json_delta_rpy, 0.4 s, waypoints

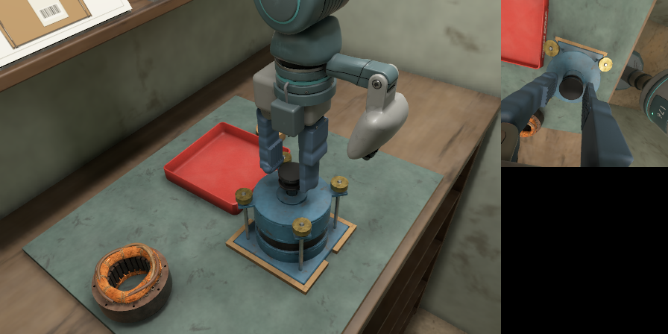R 480 -231 153, -3 1 -100, -92 39 4, 45. Camera 412 180 545, 25 -70 -66, -96 -28 -6

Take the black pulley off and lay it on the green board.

{"arm": {"position": {"x": 1.2, "y": -0.3, "z": -9.0}, "rotation": {"roll": -0.1, "pitch": -0.2, "yaw": 0.0}}}
